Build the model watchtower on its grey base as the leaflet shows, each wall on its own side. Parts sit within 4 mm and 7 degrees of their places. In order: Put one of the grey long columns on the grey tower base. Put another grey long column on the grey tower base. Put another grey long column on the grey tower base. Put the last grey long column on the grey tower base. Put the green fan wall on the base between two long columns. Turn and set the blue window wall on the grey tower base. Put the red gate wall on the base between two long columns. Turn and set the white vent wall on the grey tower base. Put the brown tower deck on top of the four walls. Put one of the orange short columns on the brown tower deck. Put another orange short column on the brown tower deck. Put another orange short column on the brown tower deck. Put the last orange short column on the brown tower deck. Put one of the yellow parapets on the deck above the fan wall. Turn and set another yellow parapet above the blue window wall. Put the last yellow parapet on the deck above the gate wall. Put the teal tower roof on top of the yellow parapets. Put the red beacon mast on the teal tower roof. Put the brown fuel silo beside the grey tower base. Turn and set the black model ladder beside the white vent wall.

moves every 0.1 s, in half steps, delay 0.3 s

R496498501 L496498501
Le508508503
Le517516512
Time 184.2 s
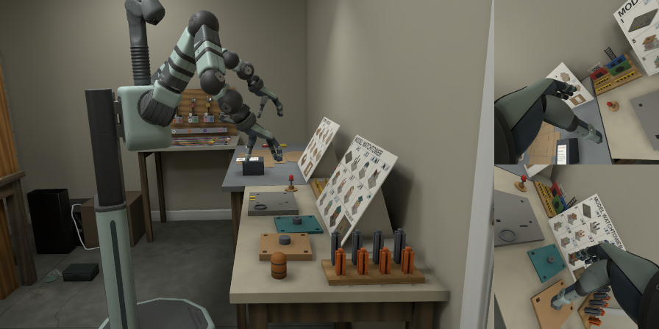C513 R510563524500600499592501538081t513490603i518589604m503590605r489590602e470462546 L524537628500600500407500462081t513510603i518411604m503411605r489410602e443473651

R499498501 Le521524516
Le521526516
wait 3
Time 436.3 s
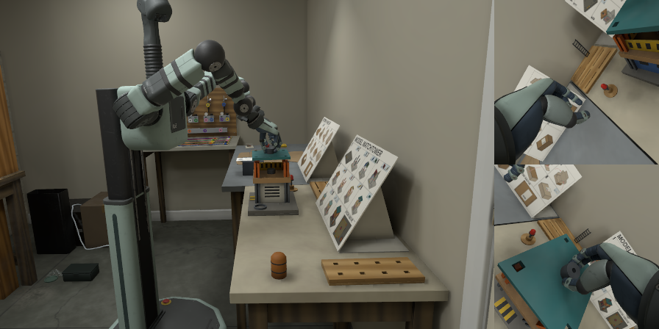C513 R522568597503600508598495519022t512521604i520556606m505555605r491537546e474485536 L525571655500600500402500520007t513475604i513447605m506464562r492466555e464495711

hold
hold
hold
R499498501500504500500
R500498503499506499500
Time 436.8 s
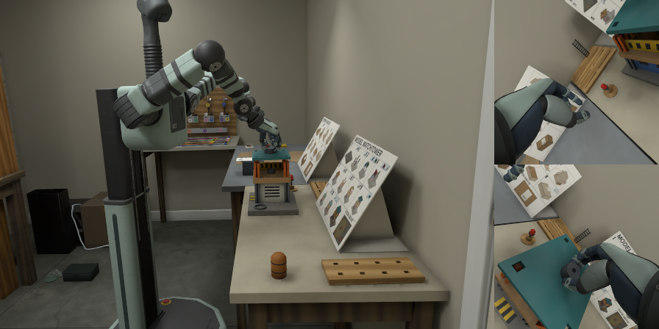C513 R522568597503600508598495520022t512521604i520556606m505555605r491537546e474485536 L525571655500600500402500520007t513475604i513447605m506464562r492466555e464495711

R499498504499504499500
hold
hold
hold
hold
hold
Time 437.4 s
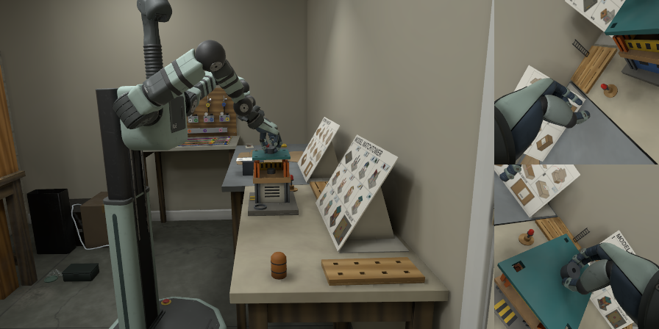C513 R522568598504600507598495517022t512521604i520556606m505555605r491537546e474485538 L525571655500600500402500520007t513475604i513447605m506464562r492466555e464495711

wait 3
R497500497t502509498i499493498
R497502497
R497504497
R497506497
R499508499
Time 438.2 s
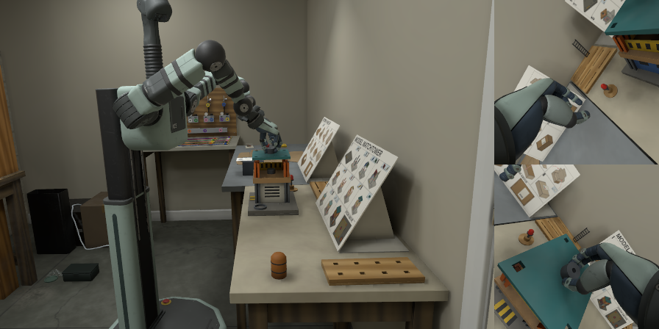C513 R522569598504600507598495517022t512521605i520556606m505555605r491537546e474485538 L525571655500600500402500520007t513475604i513447605m506464562r492466555e464495711

R497506500
R497502500
hold
hold
R497500497
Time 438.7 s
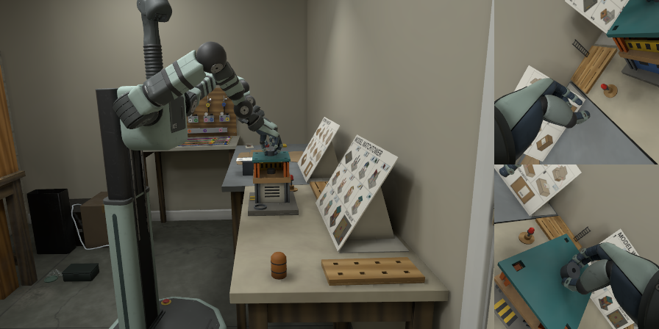C513 R523571598504600507598495517022t512521605i520556606m505555605r491537546e475486538 L525571655500600500402500520007t513475604i513447605m506464562r492466555e464495711

R497504497500500503500
R497504497
R499504499
hold
hold
hold
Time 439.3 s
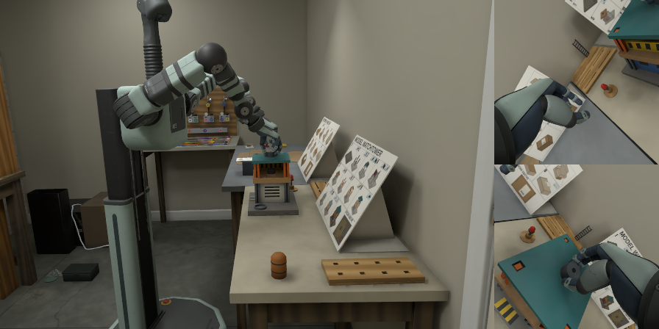C513 R522572598503600507599496517022t512521605i520556606m505555605r491537546e475487538 L525571655500600500402500520007t513475604i513447605m506464562r492466555e464495711

Lt500504501i500495501m499500504
Lt500515502i499484502m499499517
Lt500527501i504473501m498476537
Lt500530498i505472498m499454537
Lt500522497i505481497m501455522
Li505491497m502468505
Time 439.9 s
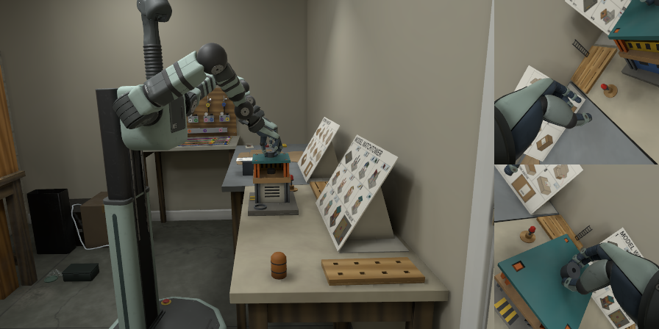C513 R523572598503600507599496517022t512521605i520556605m505555605r491537546e475487538 L525571655500600500402500520021t512484606i512435607m505464575r492466555e464495711

hold
hold
Rt501507499i499495499m500498499 L510502490500502500500m500498500
R496498499t500502500i500498500m500499500 L524512479500504500500t500494501i500500499m500502500
Rt500499500i500501500m500501500 L539532471500506500500t500491501i500503500m500506500
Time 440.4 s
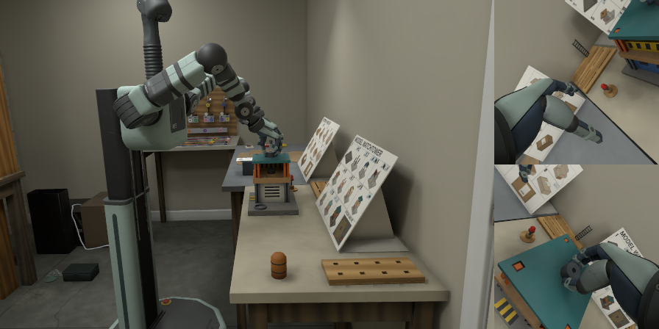C513 R523572598503600507599496517022t512521605i520556605m505555605r491537546e475487538 L525571655500600500402500520081t512510603i520414605m505412605r492466555e464495711

L549554464500506500500t500489501i500506500m500509500
Rt500499500i500501500m500501500 L554568461499506499500t500489500i500507499m500510500
Rt500499500i500501500m500501500 L554572461499508499500t500489500m500511500
Rt500497500i500503500m500503500 L549570464500508497500t500489500i500506499m500511500
Rt500494500i500507500m500507500r500499502 L542564468500506497500i500507500m500511500
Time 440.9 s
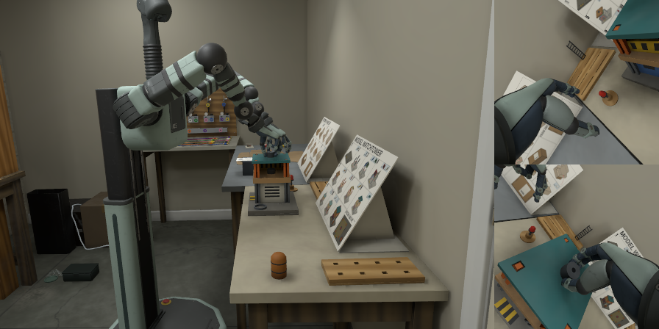C513 R522572598503600507599496517025t512519605i520557606m505556605r491537546e475487538 L534580649499600500403499524068t513500604i520421607m505418605r492466555e474493703

R497496500t500493500i500508500m500509500r500499504 L529552478t500494500i500510500m500511500
R499490499m500507500r500499504 L517536486499502499500t500496500i500510500m500505500
R496474499m500504500r500499505 L506516494t500497500i500504500m500504500
R496456496t501501499i499499499m500501500r500499504e489484489 L499502499t500497500i500504500
R496442479t501498499i499502499m500503500r500499504e481476471 L496498499500500500500m500502500
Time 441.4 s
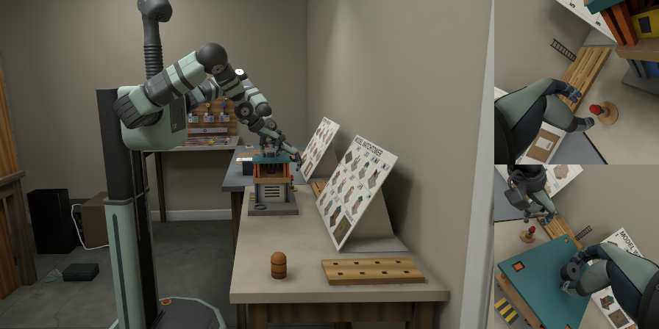C513 R523571598503600507599496517040t512512605i521566606m505565605r491535550e475486538 L547599641500600500404500529038t513486604i520435606m505436605r492466555e491502689

R496440456t500495500i500506500m500506500e472472454 Lt500493499i500505499m500504499r500500499e501508501
R495472426m500505500e476488435 Lt500499500i500501500m500501500r500500501
R496508407497498500500e481510418 Li500499500r500500501
R497528397i500501500
R496530395 Lm500499500
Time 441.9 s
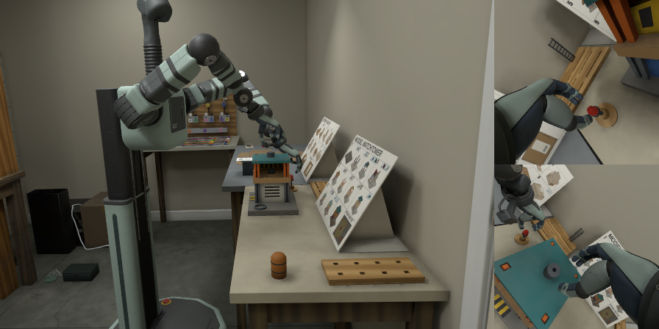C513 R522559592503600507599496517048t512509604i520570605m505570605r491534555e470481532 L547599641500600500404500530029t513481604i520440605m505440605r492466555e492502689

R493530398500498500500
R494530399
R496530398499498501500
R496530398e456540426
R496530398499498501500e453546429
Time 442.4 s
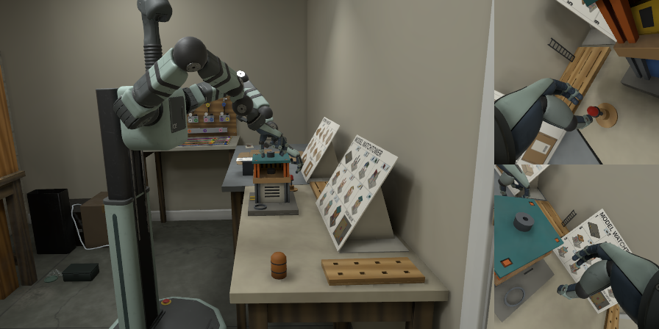C513 R522568561503600506598496518052t512507605i520572605m505571605r491534555e461487504 L547599641500600500404500530032t513483604i520438605m505438605r492466556e492503690

R496530398e451542438
R496530398499498499500
R496530398499498499500
R496528398497498500500
R497528400497498500500
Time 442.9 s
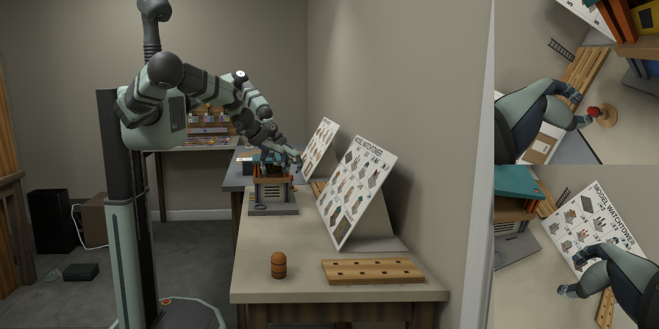C513 R521576536501600504598498520052t512507605i520572605m505571605r491534555e450496489 L547599641500600500405500530032t513483604i520438605m505438605r492466556e492503690

R497530400 L499498501
R497530400499498501500
R496530401497498500500
R496530401
R496528401499498499500e492528491
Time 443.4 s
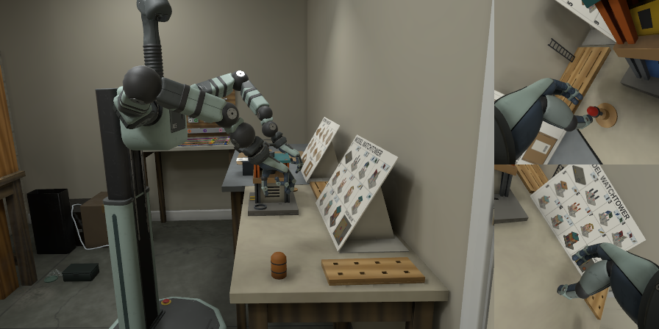C513 R520585507501600503598499521052t512507605i520572605m505571605r491534555e438504479 L547599641500600500405500530032t513483604i520438605m505438605r492466556e492503690

R497528400
R497530400499498501500
R497530402
R496528409497498500500
R497528419
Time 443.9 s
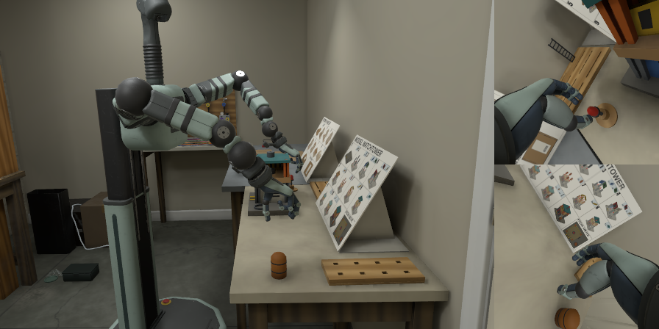C513 R519594477500600502597499524052t512507605i520572605m505571605r491534555e435512476 L547599641500600500405500530032t513483604i520438605m505438605r492466556e491503690

R498526443
R496524467
R497512486
hold
hold
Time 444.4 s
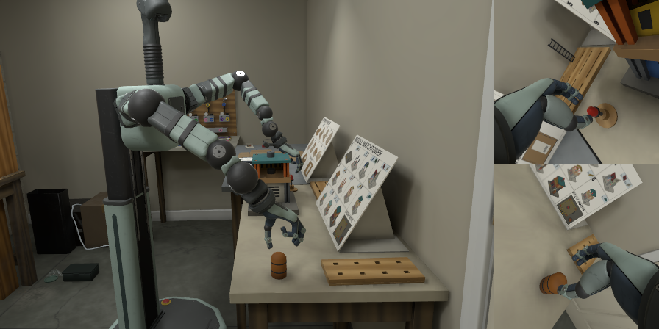C513 R519602458500600501597500525052t512507605i520572605m505571605r491534555e440518478 L547599640500600500405500530032t513483604i520438605m505438605r492466556e491503690

hold
hold
R500498503 L500500503
R500498506 L499500504
L499500504
R497496503
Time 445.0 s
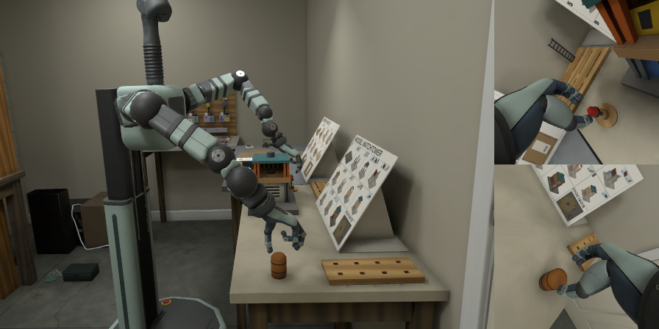C513 R519603457500600501597500524052t512507605i520572605m505571605r491534555e441519478 L547599641500600500405500530032t513483604i520438605m505438605r492466556e492503690

hold
hold
L496514501500498500500
L496530501500496500500
L499534501
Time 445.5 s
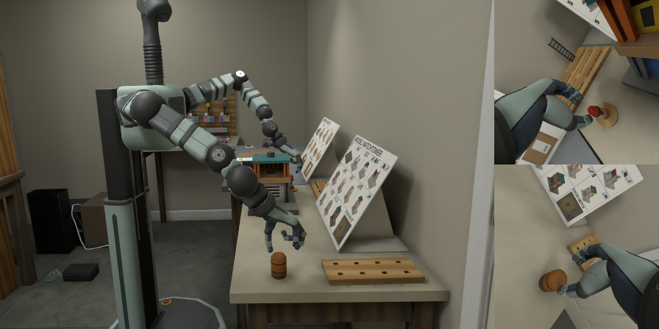C513 R519603457500600501597500524052t512507605i520572605m505571605r491534555e441519478 L547599641500600500404500530032t513483604i520438605m505438605r492466556e491503690

L499528501
L497516503
hold
hold
Lt500498500i500502500m500501500
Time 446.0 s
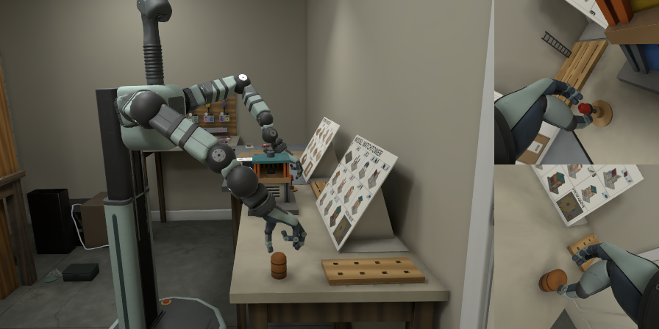C513 R519603457500600501597500524052t512507605i520572605m505571605r491534555e441519478 L547606641500600500404500528032t513483604i520438605m505438605r492466556e494506688

Lt500495500i500505500m500505500
Lt500495500
Lt500495500i500505500m500505500
Lt500496500i500505500m500505500
Lt500496500i500505500m500505500
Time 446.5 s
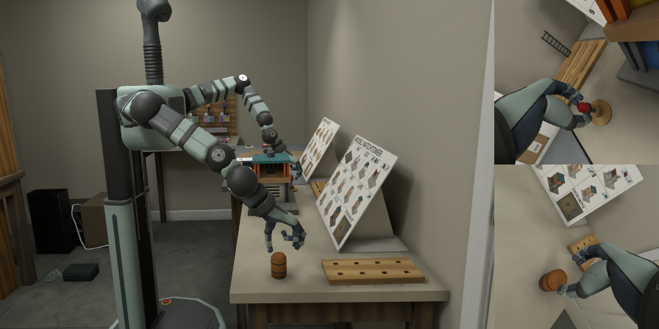C513 R519603457500600501597500524052t512507605i520572605m505571605r491534555e441519478 L547606641500600500404500528026t513480604i520441605m505441605r492466556e494507688

Lt500496500i500505500m500505500
Lt500496500i500505500m500505500
Lt500501500i500501500m500505500
Lm500503500
Lt500495499i500503499m500500499r500500499
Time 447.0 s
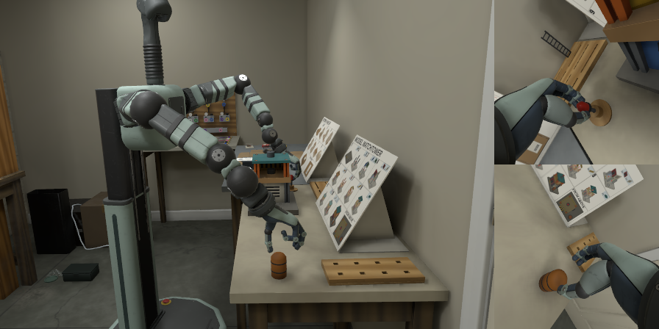C513 R519603457500600501597500524052t512507605i520572605m505571605r491534555e441519478 L547606641500600500404500528013t513475605i520448606m505449605r492466556e494507688

Lr500500498
L499496501
L499480501t501496499m500501500r500500498
L499458501i499503499
L499432501
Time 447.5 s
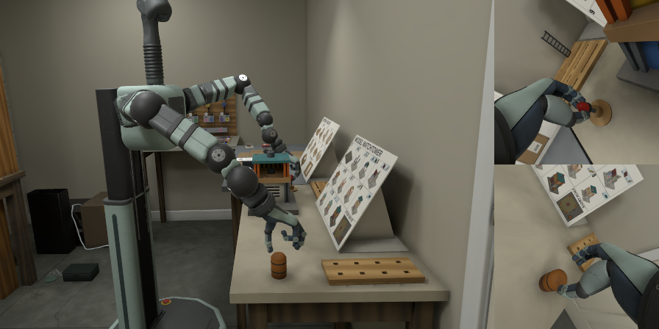C513 R519603457500600501597500524052t512507605i520572605m505571605r491534555e441519478 L547606641500600500404500528012t512474605i521449606m505450605r492466554e494507688

L497412500
L496400499e469450514
L494396494e469452511
L486398483
L478406469
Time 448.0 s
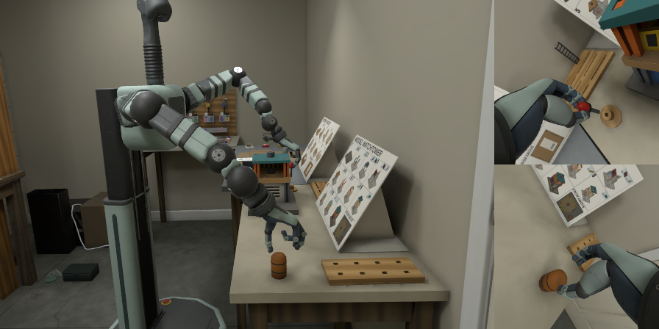C513 R519603457500600501597500524052t512507605i520572605m505571605r491534555e441519478 L547590641500600500404500528012t512474605i520449606m505450605r492466553e489498690

L468420450
L460432433
L452444424
L449452421500502497500
L449456421
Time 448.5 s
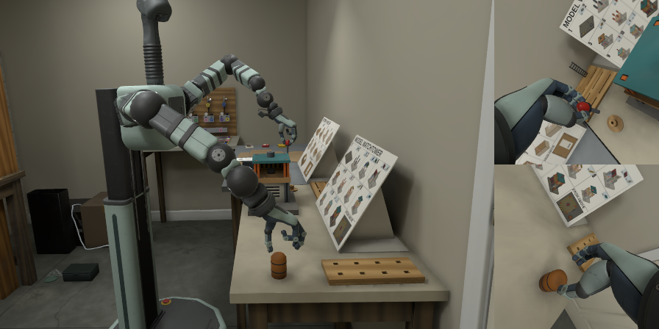C513 R519603457500600501597500524052t512507605i520572605m505571605r491534555e441519478 L541565632500600500404500528012t512474605i520449606m505451605r492466553e482484689

L449458421
L450466423
L456480431e498478438
L468500453
L482516476
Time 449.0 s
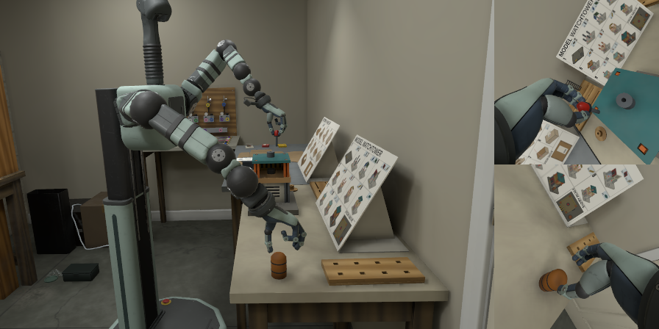C513 R519603457500600501597500524052t512507605i520572605m505571605r491534555e441519478 L527552607501600500404501529012t512474605i520449606m505450605r492466553e479468668

L492514491
hold
hold
hold
hold
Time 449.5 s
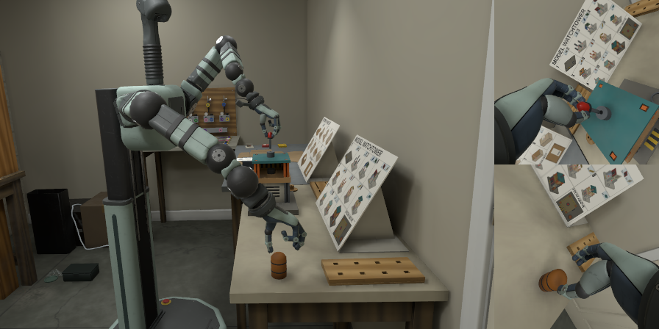C513 R519603457500600501597500524052t512507605i520572605m505571605r491534555e441519478 L522554600501600500404501529012t512474605i520449606m505450605r492466553e480467661

hold
hold
L500504503499500496500
L499510501499502493500
L496512501
L497512503501500499500
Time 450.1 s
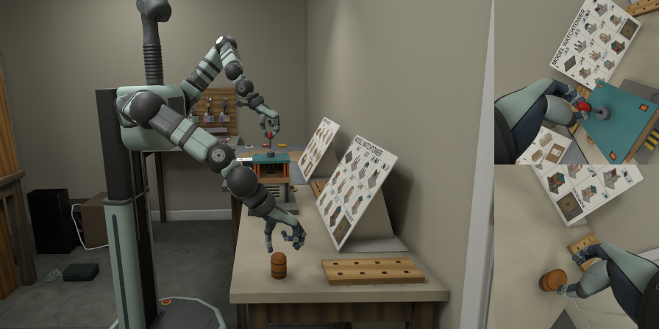C513 R519603457500600501597500524052t512507605i520572605m505571605r491534555e441519478 L522554600502600500404502529012t512474605i520449606m505450605r492466553e480468661

L500512503
L499510501
hold
hold
hold
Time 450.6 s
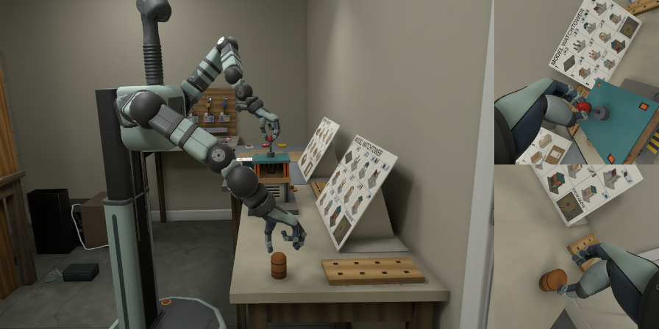C513 R519603457500600501597500524052t512507605i520572605m505571605r491534555e441519478 L522557600504600501405504529012t512474605i520449606m505450605r492466553e482468659

hold
L500512503
L500524503
L499522501
L497510503
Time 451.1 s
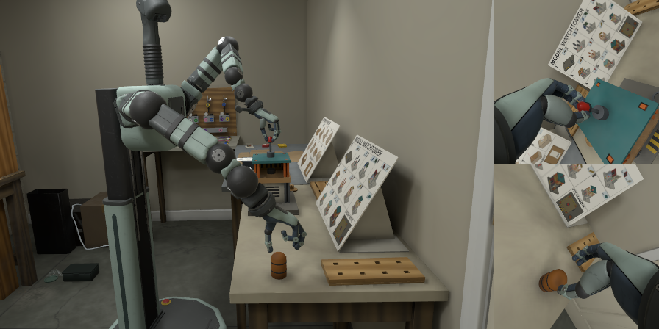C513 R519603457500600501597500524052t512507605i520572605m505571605r491534555e441519478 L522558600504600500405504529012t512474605i520449606m505450605r492466553e482469659

L497502503
hold
hold
hold
R487512501499498501500 Lt502495499i499504499m500502499r500500499
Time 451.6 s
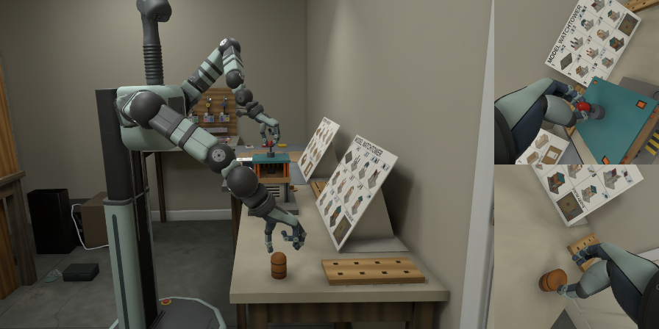C513 R519603457500600501597500524052t512507605i520572605m505571605r491534555e441519478 L522561600504600500404504529012t512474605i520449606m505451605r492466553e484470657

R477526500499496501500 Lr500499499
R482532501 Lr500499499
R491530503
R497520503
hold
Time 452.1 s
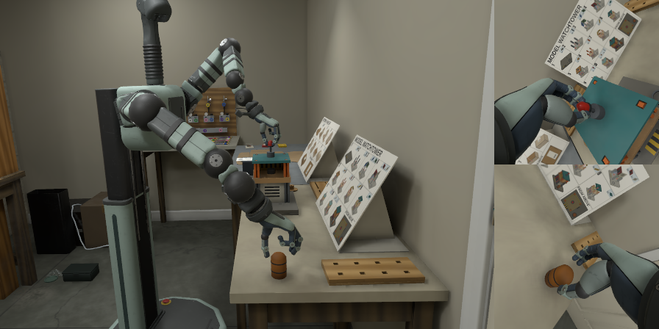C513 R516608457500600500597500526052t512507605i520572605m505571605r491534555e440521477 L522561600504600500404504529012t513475605i520449606m505451605r492465552e484470657

hold
Rt500502500i500499500m500498500 Lt500496499i500503499m500501500r500500499
Rt500505500i500495500m500495500 Lt500499500i500501500m500501500r500500499
Lt500501500i500499500m500499500r500500501
Rt500505500i500495500m500495500 Lr500500501
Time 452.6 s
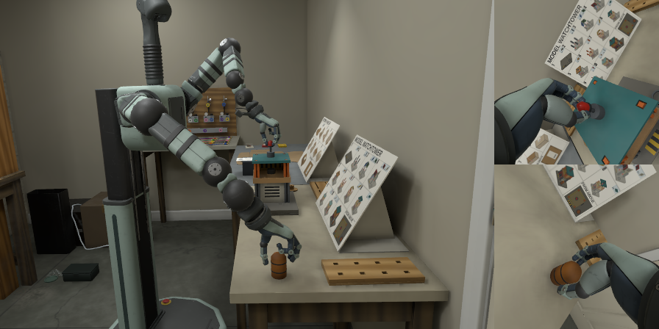C513 R516611457500600500597500526051t512507605i520572605m505571605r491534555e441523478 L522561600504600500404504529012t513475605i520449606m505451605r492465551e484470657

Rt500504500i500495500m500495500 Lt500501500i500499500m500498500
Rt500504500i500495500m500495500 Lt500501500i500499500
Rt500504500i500494500m500495500 Lt500503500i500497500m500496500
Rt500504500i500494500m500495500 Lt500506500i500493500m500492500r500500501
Rt501500500i500499500m501500500 Lt500507500i500492500m500490501r500501502
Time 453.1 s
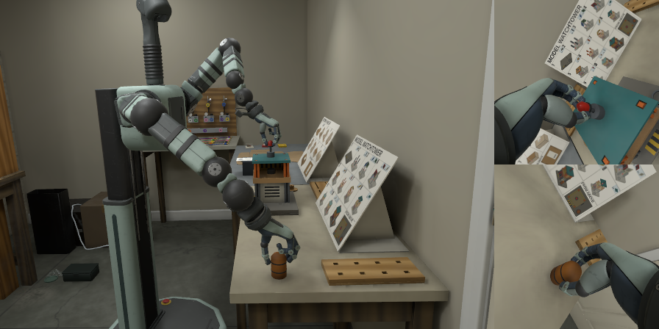C513 R516611457500600500597500526038t512514605i520564606m505564605r491534555e441523478 L522562600504600501404504529015t513476605i520447606m505450605r492465552e484470657

Rt501505499i499498499m500499499r501500499 Lt500504500r500501503
Rr500500498 Lm500496500
Rt500506499i500497499
Rm500498500r500500498
Rr500500498
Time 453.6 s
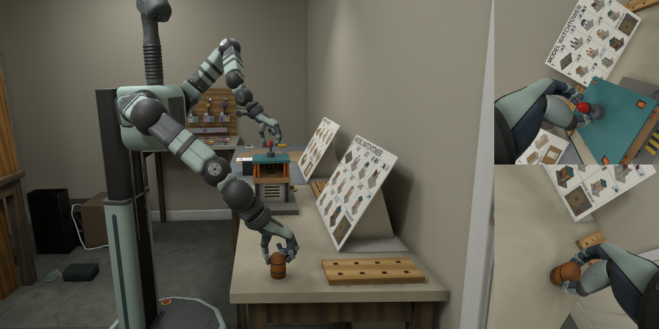C513 R516611457500600500597500526034t513515604i520561605m505561605r492534554e441523478 L522562600504600501404504529031t513483605i520439606m505439606r492466555e484470657

R497494506
R497484520 L497496503
R497474537 L497490503
R495472564 L497476503
R493478590e472478491 L499460504
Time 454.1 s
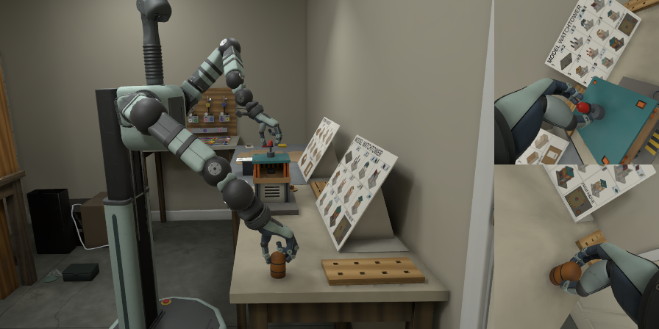C513 R516610457499600500597500526033t513515604i521561605m505561605r491534552e441523478 L522562600504600501404504529032t513483605i520438606m505438605r492466555e484470657

R493484605 L498442516
R491488609501502499500 L498432530499498501500
R493488610 L501450558499496501500
R494488612 L503476586
R494488612 L506494601500496503500e482524593
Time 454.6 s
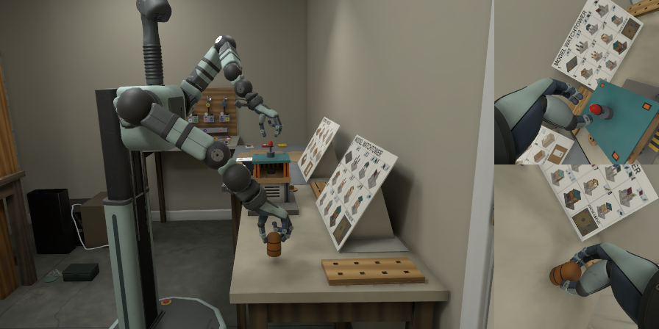C513 R515605479500600500597500526033t513515604i521561605m505561605r491534552e434517475 L522551601504600500404504529032t513483605i520438606m505438605r492466555e479467661

R493490613e527492510 L506502603500494503500e480532592
R493492610500502500500e537494515 L503502600501494501500e472538589
R491492609e546492522 L501502599501494501500e473554590
R491488609e555488528 L501502599500496503500e479580596
R493490610e563488536 L501504599500496503500e483596592
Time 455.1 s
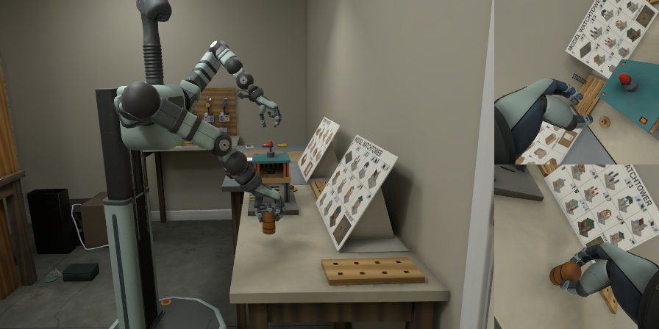C513 R513602512500600500597500525033t513515604i521561605m505561605r491534552e439513478 L523547628502600500403502525032t513483605i520438606m505438605r492466555e469472689

R494490612500502500500e571488545 L501514591501496501500e483592572
R493492610e576486555 L502524576501496501500e481574549
R490492607e578486566 L499528545e488548525
R490492605e577488576 L498526518e497526511
R493492599500502500500e572490583 L496516504e503510500
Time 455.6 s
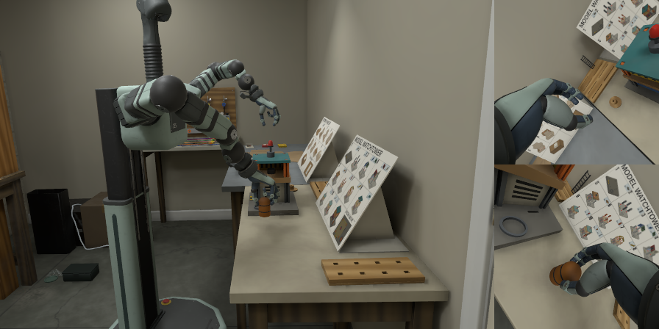C513 R512600542501600500597499524033t513515604i521561605m505561605r491534552e456509488 L524550652500600500402500521032t513483605i520438606m505438605r492466555e463495711

R493496590e562496584 L497504500500498500500e504500499
R495504569 Le504498496
R495508544 L497498497500500500500
R495506518
hold
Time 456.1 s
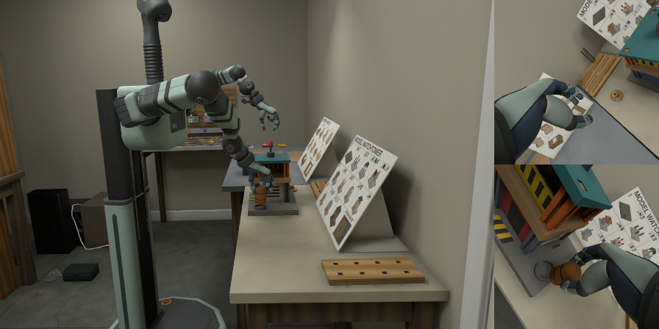C513 R511598566501600500597499523033t513515604i521561605m505561605r491534552e472507506 L524554655500600500402500520032t513483605i520438606m505438605r492466555e462499713

hold
hold
hold
hold
hold
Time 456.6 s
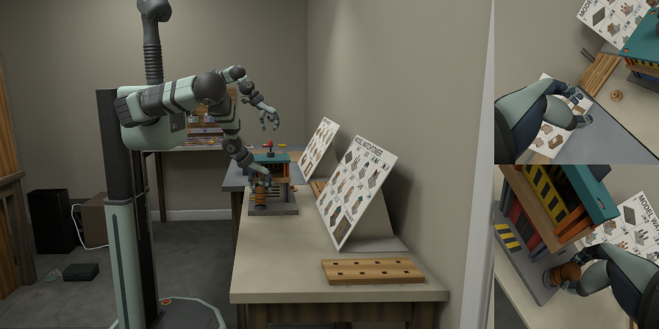C513 R510600570501600500597499523033t513515604i521561605m505561605r491534552e475508512 L524554655500600500402500520032t513483605i520438606m505438605r492466555e462499713

R499500496 L497496497
hold
hold
hold
hold
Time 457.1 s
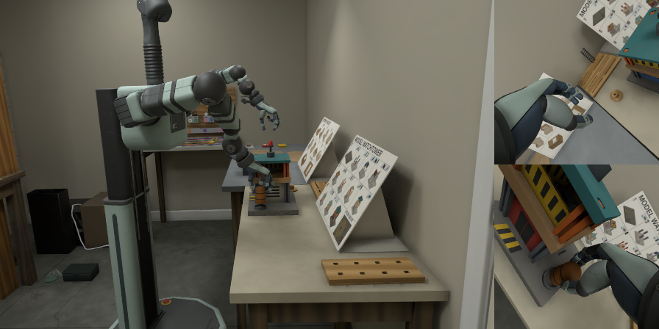C513 R511600570501600500597499523033t513515604i521561605m505561605r491534552e475508511 L524554655500600500402500520032t513483605i520438606m505438605r492466555e462499713

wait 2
R497506500497500500500
R496512501496500499500
R496512501496500499500
R497510497
R497510497
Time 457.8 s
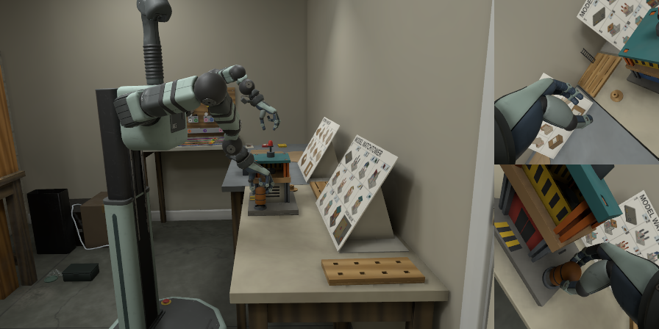C513 R510601570501600498597499523033t513515604i521561605m505561605r491534552e476509513 L524554655500600500402500520032t513483605i520438606m505438605r492466555e462499713

R497508497
R499506499
R499506499
R497506500
R497504500
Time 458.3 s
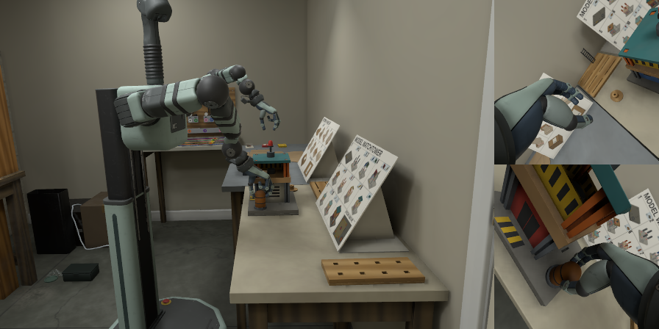C513 R510604570501600497597499523033t513515604i521561605m505561605r491534552e477511514 L524554655500600500402500520032t513483605i520438606m505438605r492466555e462499713

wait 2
Lt500501500i500498500
Lt500507501i499492501m499507497
Lt500516501i496482501m499518483
Lt500523499i496477499m500523467
Lt500520497i495482496m501516464
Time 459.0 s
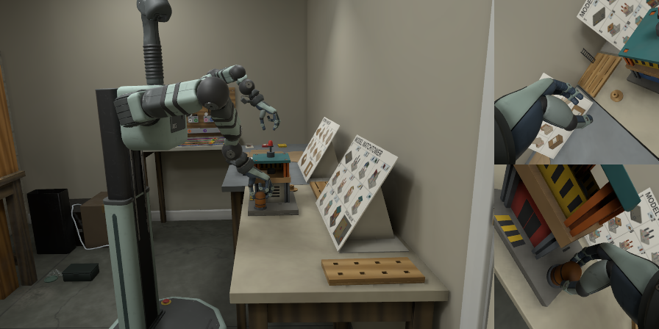C513 R510605570502600497597499523033t512515604i521561605m505561605r491534552e477512514 L524554655500600500402500520033t513484605i520437606m505439605r492466555e462499713

Li495491497m501506477
Li497496498
Lm500500497
Lt500501500
Lm500500499
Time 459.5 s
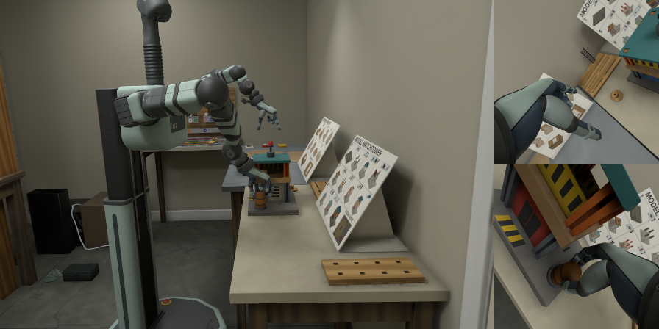C513 R510605570501600497597499523033t512515604i521561605m505561605r491534552e477512514 L524554655500600500402500520057t513508604i514414605m505463566r492466555e462499713

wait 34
Rt501504500i499497500m500497499r500501499
Rt501502500i500499500m500499500 L503494494501502499500
Rt500501500i501500500m500500501r500499500 L511488489504508496500
R499498499t500499500i500501500m500501500r500499501 L527490479507514490500t500492501i500509502
Rm500501500 L543500470510522485500t500489501i500513502
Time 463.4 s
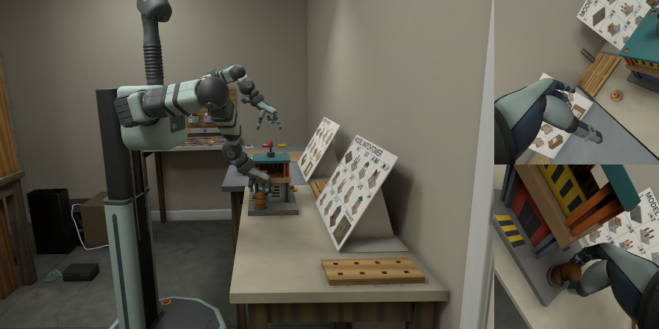C513 R510605570501600497597499523033t512515604i520561605m505561605r491534551e477512514 L524554655500600500402500520060t512510603i513411604m505463563r492466555e462499713

Rt500499500i500501500m500501500 L553512465512526483500t500487501i500514501
Rt500499500i500502500m500502500 L557518464514528483500t500489500i500512500
Rt500495500i500505500m500505500 L559520463514530480500t500489500i500504500
Rt500493500i500508500m500509500r500500502 L559522463514530480500t500495500i500504500
Rr500500503 L559522463514530480500t500499500i500501500
